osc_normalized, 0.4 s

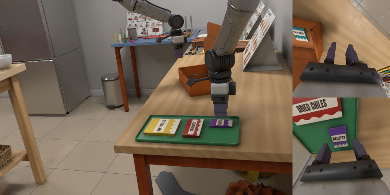R -139 -330 59, 0 0 -100, 62 79 0, 64. L 15 264 121, 0 0 -100, 27 96 0, 30. Base. Camera -660 -1096 469, 30 89 -35, 92 -36 -12

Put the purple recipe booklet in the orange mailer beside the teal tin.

[-0.027, -0.036, -0.221, 0.000, 0.000, -0.014, -0.36, 0.000, 0.000, 0.000, 0.000, 0.000, 0.000, 0.36, 0.000, 0.000, 0.000]
